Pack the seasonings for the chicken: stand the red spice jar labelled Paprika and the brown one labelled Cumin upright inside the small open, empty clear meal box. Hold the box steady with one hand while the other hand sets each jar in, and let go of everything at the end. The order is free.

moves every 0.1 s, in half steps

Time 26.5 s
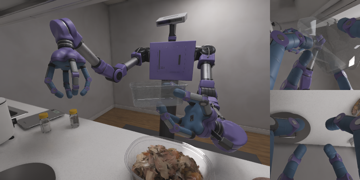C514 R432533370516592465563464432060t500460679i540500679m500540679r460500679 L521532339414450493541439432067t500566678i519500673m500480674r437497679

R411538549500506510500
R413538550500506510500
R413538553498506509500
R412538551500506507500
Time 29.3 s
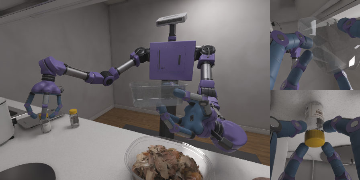C514 R378569397494593463560473424046t500467679i533500679m500532679r467500679 L521532339414450493541439432067t500566678i519500673m500480674r437497679

Rt500505500i495500500m500495500r505500500
Ri495500500m500495500r505500500
Rt500504500i495500500m500494500r505500500
Rt500505500i495500500m500494500r505500500
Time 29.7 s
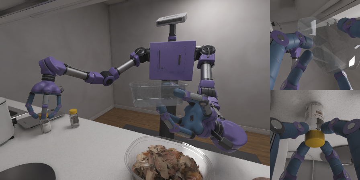C514 R378569397494593463560473424037t500470679i529500679m500527680r471500679 L521532339414450493541439432067t500566678i519500673m500480674r437497679

Rt500501500i499500500m500499500r501500500
Rt500503498i494500497m500495497r505500497
Rt500505497i491500496m500492495r508500496
hold
Ri492500496
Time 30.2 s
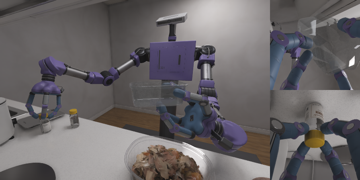C514 R378569397494593463560473424035t500471679i528500679m500526679r472500679 L521532339414450493541439432067t500566678i519500673m500480674r437497679

hold
Rm500494497
Ri493500497
R500496500
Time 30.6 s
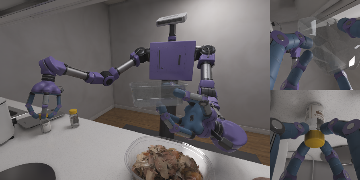C514 R378569397494593463560473424035t500471679i527500679m500526678r472500679 L521532339414450493541439432067t500566678i519500673m500480674r437497679

R503476500
R509454494
R533444482
R557446470
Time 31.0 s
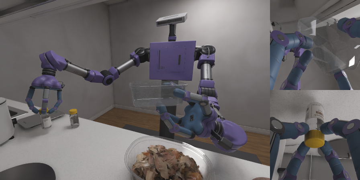C514 R383560395494593463560473424035t500471679i528500679m500526678r472500679 L521532339414450493541439432067t500566678i519500673m500480674r437497679

R573446459502502501500
R579444454
R582446454
R581446455501502498500
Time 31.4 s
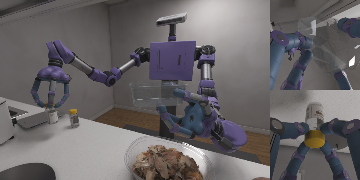C514 R400549385493593463559474423035t500471679i528500679m500526678r472500679 L521532339414450493541439432067t500566678i519500673m500480674r437497679

R582448454501504498500 Lt500491499m499502499
R582448454500504500500
R584448455500504500500
R584446455500504500500
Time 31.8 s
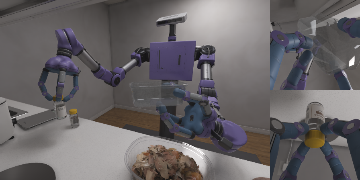C514 R417537376492593463556474421035t500471679i528500679m500526678r472500679 L521532339414450493541439432067t500567679i519500673m500480674r438497679

R582446454500506500500m500494498r507499497
R581446455501506498500
R581446455501506498500
R584446455500506500500
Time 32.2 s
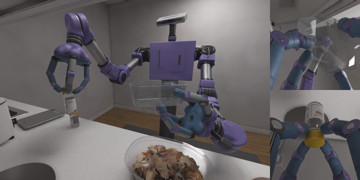C514 R435526366490593464552474419035t500471679i528500679m500526679r472500679 L521532339414450493541439432067t500567679i519500673m500480674r438497679

R585448456500506500500
R582446457500504500500
R581446458500504500500
R583444459
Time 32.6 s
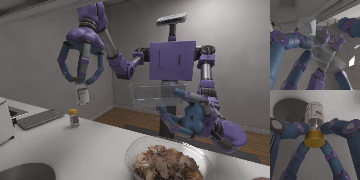C514 R453515357489593465549474417035t500471679i528500679m500526679r472500679 L521532339414450493541439432067t500567679i519500673m500480674r438497679

R583442462
R582442464
R584442468
R586442472498498499500
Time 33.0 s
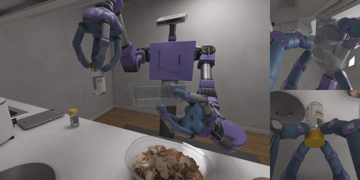C514 R471502349489593465549474417035t500471679i528500679m500526679r472500679 L521532339414450493541439432067t500567679i519500673m500480674r438497679

R587442477498496499500
R587442480498492499500
R590448480499490502500
R590458480499490502500i493499497m500495498
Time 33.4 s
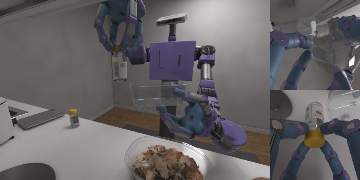C514 R490491344491593464554474420035t500471679i528500679m500526679r472500679 L521532339414450493541439432067t500567679i519500673m500480674r438497679

R582476477498488499500
R566488475498490499500
R552498477500492500500
R542500481500494500500
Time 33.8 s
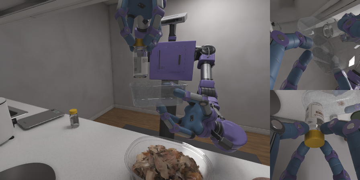C514 R504489339493593464559474424035t500471679i528500679m500526679r472500679 L521532339414450493541439432067t500567679i519500673m500480674r438497679

R523500490498496499500
hold
hold
hold
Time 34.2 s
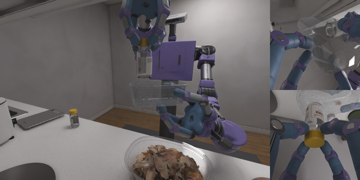C514 R505489338494593463560473424035t500471679i528500679m500526679r472500679 L521532339414450493541439432067t500567679i519500673m500480674r438497679

R500528500
R498556499
R500568497
R500558500
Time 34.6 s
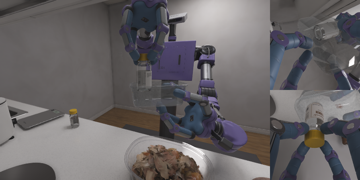C514 R505500338494593463560473424035t500471679i528500679m500526679r472500679 L521532339414450493541439432067t500567679i519500673m500480674r438497679

R502546501
R500534500
R500524500
R500518500t500504498i495499498m500496499r505500498
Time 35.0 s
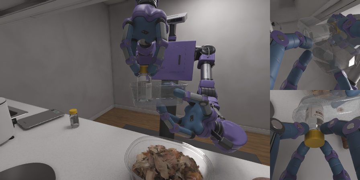C514 R505507338494593463560473424035t500471679i528500679m500526679r472500679 L521532339414450493541439432067t500567679i519500673m500480674r438497679

R500510500t500501499i498500499m500499499r502500499
Rt500499500i501500500m500501500r499500500
Rt500497500i503500500m500503500r497500500
Rt500495500i505500500m500505500r495500500
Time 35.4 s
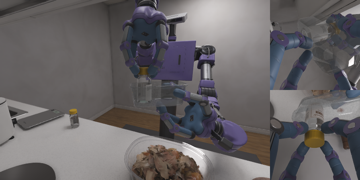C514 R505507338494593463560473424040t500469679i530500679m500528679r470500679 L521532339414450493541439432067t500567679i519500673m500480673r438497679

Rt500490500i511500500m500512500r490500500
Rt500492500i509500500m500510500
Rt500496500i506500500r494500500
hold
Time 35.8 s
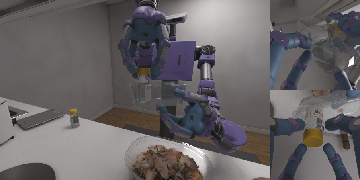C514 R505508338494593463560473424058t500461679i539500679m500539679r461500679 L521532339414450493541439432067t500567679i519500673m500480673r438497679

Rt500501500
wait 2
R499474502t500499500i501500500m500502500r499500500
R492452504
R464460518500496500500
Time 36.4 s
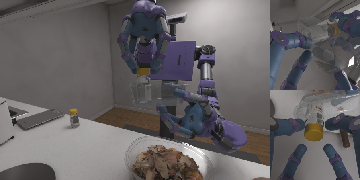C514 R504502339494593463560473424060t500461679i540500679m500540679r461500679 L521532339414450493541439432067t500567679i519500673m500480673r438497679

R434490531r499500500
R412516534501494498500
R409532532503492500500
R408544529502494501500
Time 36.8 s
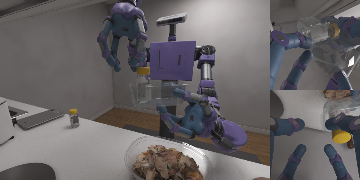C514 R488504345496593463563474427061t500460679i540500679m500540679r460500679 L521532339414450493541439432067t500567679i519500673m500480673r438497679

R410552527502496501500
R413556530503494500500
R414556531503494500500
R418558533500494500500
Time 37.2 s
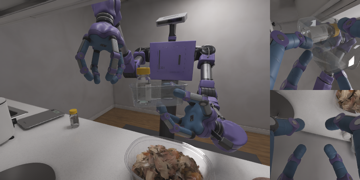C514 R469515352498593464566474430061t500460679i540500679m500540679r460500679 L521532339414450493541439432067t500567679i519500673m500480673r438497679

R421558539500494500500
R422558544
R424556548502496501500
R426554552503494500500
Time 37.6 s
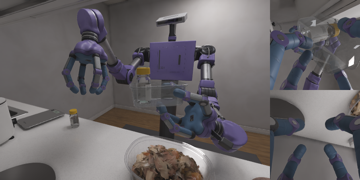C514 R453528361499593464569474432061t500460679i540500679m500540679r460500679 L521532339414450493541439432067t500567679i519500673m500480673r438497679

R427552558503494500500
R430548563500494500500
R434546568500494500500
R436544572503496500500
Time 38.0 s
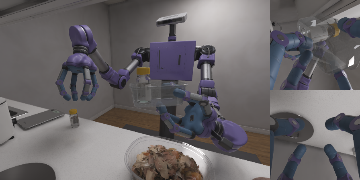C514 R438538375500593464572475435061t500460679i540500679m500540679r460500679 L521532339414450493541439432067t500567679i519500673m500480673r438497679

R438542576503496500500
R440538577501494498500
R440536580501494498500 Lm498501500
R442536581503494500500
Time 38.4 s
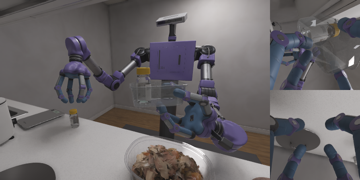C514 R425547391502594465574475438061t500460679i540500679m500540679r460500679 L521532339414450493541439432067t500567679i519500673m500480673r438497679

R445534581503494500500
R451530573501494498500
R458526563
R466520552501496498500
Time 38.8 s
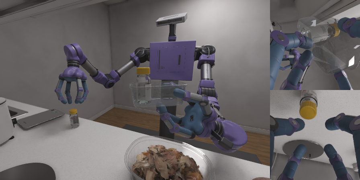C514 R414553407503594465577476441061t500460679i540500679m500540679r460500679 L521532339414450493541439432067t500567679i519500673m500480674r438497679

R473514540
R486508522
hold
hold
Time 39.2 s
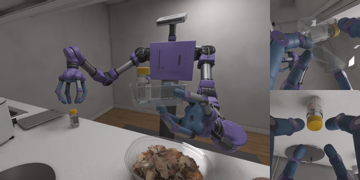C514 R411555413504594466577476442061t500460679i540500679m500540679r460500679 L521532339414450493541439432067t500567679i519500673m500480674r438497679

hold
R499522494
R501544488
R502552487
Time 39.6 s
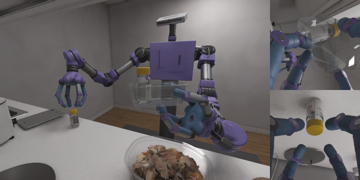C514 R411561411504594466577476442061t500460679i540500679m500540679r460500679 L521532339414450493541439432067t500567679i519500673m500480674r438497679

R502548487i499500500m500499500
R501540488t500503499i495500498m500495498r505500498
R500532493t500503500i497500500m500496500r504500500
R500518497t500503499i496500499m500496499r504500499
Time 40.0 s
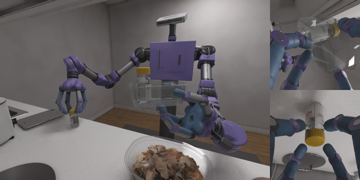C514 R411569409504594466577476441055t500463678i537500678m500537678r463500678 L521532339414450493541439432067t500567679i519500673m500480674r438497679

Rt500504498i494500498m500494498r506500498
Rt500501500i499500500m500499500r501500500
Rt500502500i496500499m500496499r503500499
Rt500501502i499500502m500499502r501500502
Rt500503501i498500501m500498501
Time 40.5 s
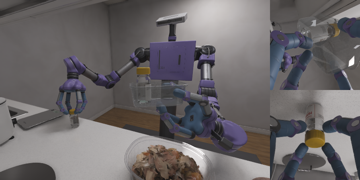C514 R411569409504594466577476441049t500465678i533500677m500533677r466500677 L521532339414450493541439432067t500567679i519500673m500480674r438497679

Rt500503500i498500501m500498501r502500501
Rt500505500i496500500m500496500r504500500
Rt500505500i496500500m500496500r505500500
Ri495500500m500496500
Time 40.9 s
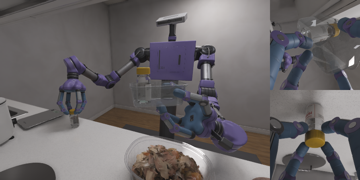C514 R411569409504594466577476441040t500470679i530500679m500530679r470500679 L521532339414450493541439432067t500567679i519500673m500480674r438497679

Rt500505500i495500500m500496500r505500500
Rt500499500i500501500m500495500r505500500
Rt500501499i498500499m500498499r502500499
Rt500504498i493500497m500494497r506500497
Ri493500497m500496497r504500497
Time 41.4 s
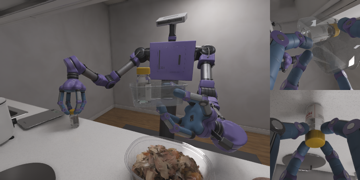C514 R411569409504594466577476441036t500472679i528500679m500527679r473500679 L521532339414450493541439432067t500567679i519500673m500480674r438497679

hold
hold
R502476497
R507452490
